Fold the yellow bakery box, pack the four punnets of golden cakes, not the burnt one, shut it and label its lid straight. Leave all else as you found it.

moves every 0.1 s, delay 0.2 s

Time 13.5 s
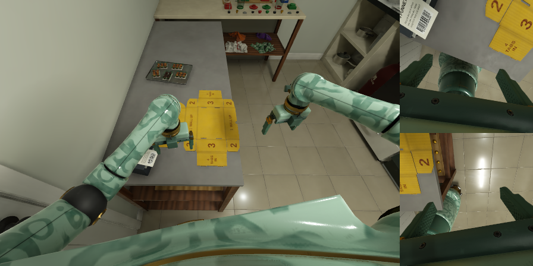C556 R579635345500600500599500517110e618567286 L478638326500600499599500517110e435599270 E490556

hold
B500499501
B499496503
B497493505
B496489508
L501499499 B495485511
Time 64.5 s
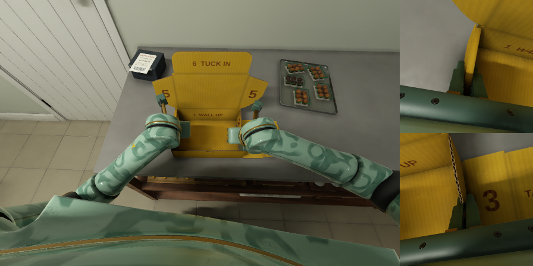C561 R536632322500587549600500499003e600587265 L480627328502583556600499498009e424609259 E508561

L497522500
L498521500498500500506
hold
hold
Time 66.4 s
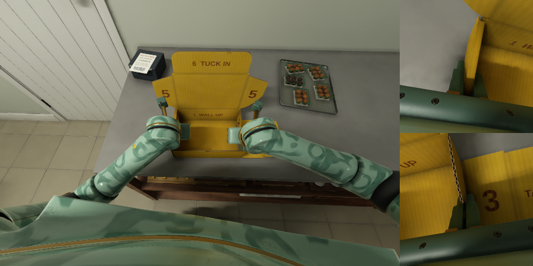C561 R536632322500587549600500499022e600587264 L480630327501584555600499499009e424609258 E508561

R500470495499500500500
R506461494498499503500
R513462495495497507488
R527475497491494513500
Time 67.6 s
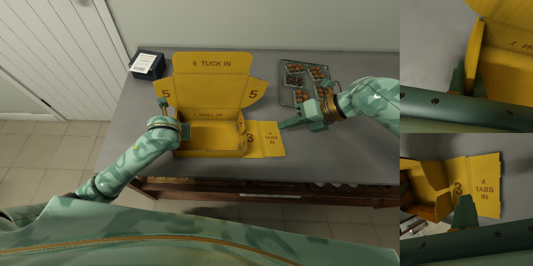C561 R570616320441580511581558506000e626568247 L480630327502584555600498499009e424609258 E508561

R516533506492499516500 L499504500500500495500
R491529505495499510500 L499503501500500495500
R468521504498499504510 L499503501500500495500
R461508501500500501507
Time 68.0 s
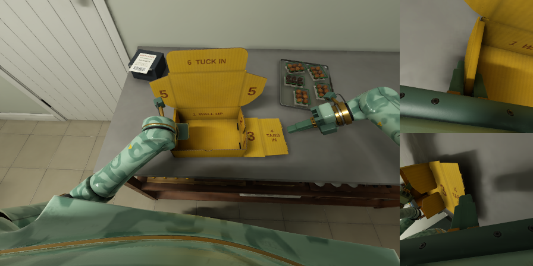C561 R576628322424565501565576500000e619575252 L480630327507584555600492499009e421609257 E508561

R457495499501500501523 L505503498500501498500
R459486498503499503500 L510504498500501499500
R470477500505499503532 L507504500500501501500
R467474501507499505500 L508505499500501500500
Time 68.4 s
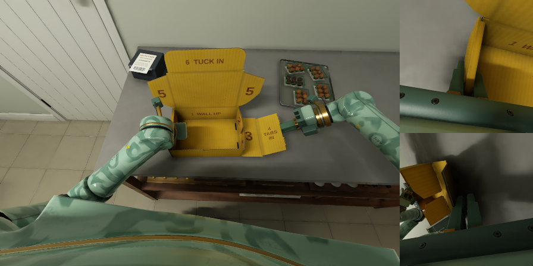C561 R564627323423564502564577501022e618577253 L478630327503584555600497499009e421609257 E508561

R468478502508500504510 L505505500500501501500
R467482502508500503500 L503505500500501501500
R466486501508500502509 L503505500
R465489501508500502500
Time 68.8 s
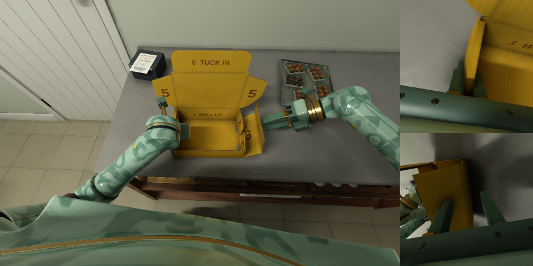C561 R552618324420559507560580509047e618578252 L480630327501584554600500499009e424609258 E508561

R466492501508500500500
R472496500507501495500
R478501500506502490500
R485504500507504485500
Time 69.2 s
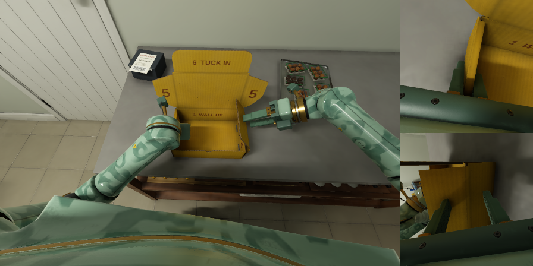C561 R538614324420558514559578518056e615581253 L480630327501584554600500498009e424609258 E508561

R489505500508506481500
R494506500508508480500
R496507501508508480500e492503509
R498508501508508479500e487507510
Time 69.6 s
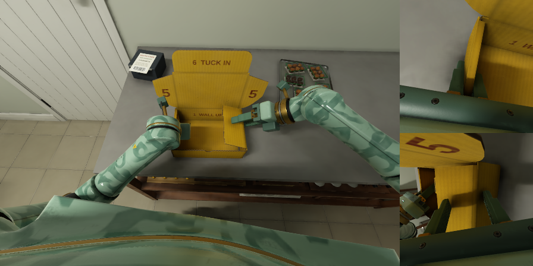C561 R532615324436572526577561520056e614580256 L480630327501584554600500498009e424609258 E508561

R499509502507509479500
R499509503507510480500
R500510503507510480497
R501510503507510480500
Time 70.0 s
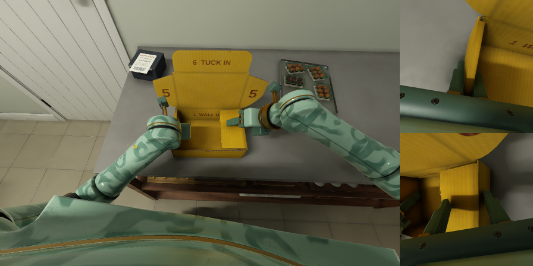C561 R531618325463584540593534515056e610582260 L480630327501584554600500498009e424609258 E508561

R501511503507510480494
R503515503506510482500
R504520503504509485490
R508521502502508487500
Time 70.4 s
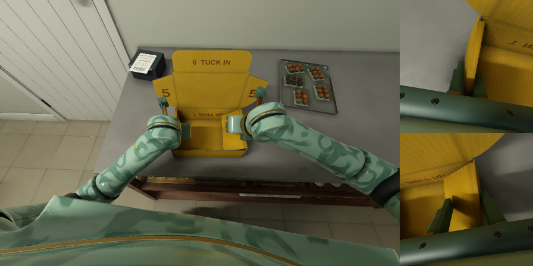C561 R532623326497585553600503501048e597588266 L480630327501584554600500499009e425610258 E508561

R508520501500506490490
R508514500499504494490
R507511499498502497490
R509511499498501498490
